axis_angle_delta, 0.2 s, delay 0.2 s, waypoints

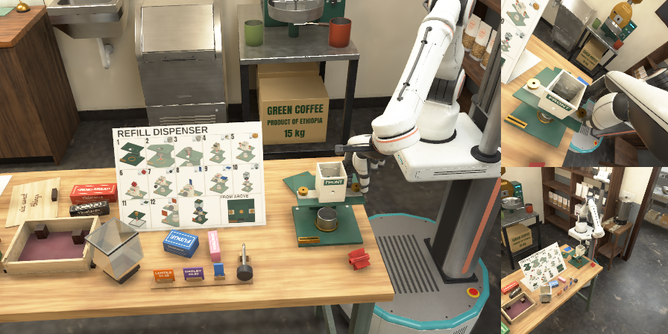R 398 345 155, 1 0 -100, 0 -100 0, 0, tips 4 53 177, 39 79 177, 9 62 97, -14 59 86, -31 58 78. Base. Camera 705 1273 940, -2 -80 -61, -100 5 -3

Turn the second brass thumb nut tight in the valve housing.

position: -0.1 0.0 0.0; rotation: -0.98 0.19 0.01 0.8; gripper: 0.0; thumb: 1.0 0.4 -0.1; index: -0.6 -0.4 -0.1; middle: 0.0 0.0 0.1; ring: 0.0 0.0 0.0; little: 0.1 0.0 0.1
base: 0.0 0.0 0.0
